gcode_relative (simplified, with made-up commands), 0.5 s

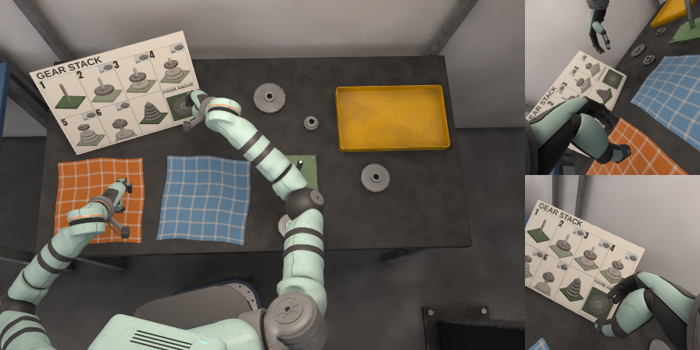R 629 -114 216, 0 38 -92, 100 0 0, 37, tips 13 14 104, 18 65 105, 3 64 105. L 441 106 175, 0 0 -100, -91 42 0, 38, tips 12 -14 104, 18 -65 105, 4 -64 105. Base. Camera 99 -165 1399, 26 -8 -96, -23 -97 2

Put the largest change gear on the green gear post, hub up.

T2 G91 G1 X0.0 Y0.0 Z0.0 A0.0 B0.0 C0.0 S58.9
T2 M100 (thumb) -0.1 24.5 -0.2
T2 M100 (index) -4.9 -24.6 -1.2
T2 M100 (middle) 1.0 27.6 -37.8
